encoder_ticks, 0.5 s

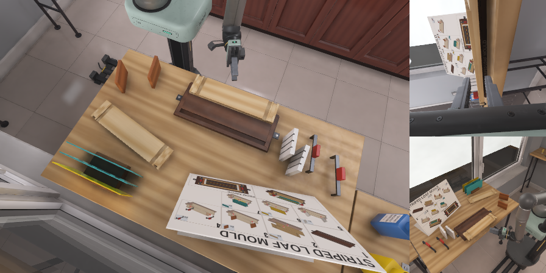R joints -83 58 10 126 -117 94 92, 223 451 33, 90 43 -9, -10 0 -100, 24. Torso joints 543. Base. Camera 720 532 701, -31 -12 -94, -40 92 1
1100,2711,2157,3483,719,3118,3097,24,543,0,0,2048

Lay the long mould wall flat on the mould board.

1131,2715,2128,3449,671,3082,3078,24,543,0,0,2048
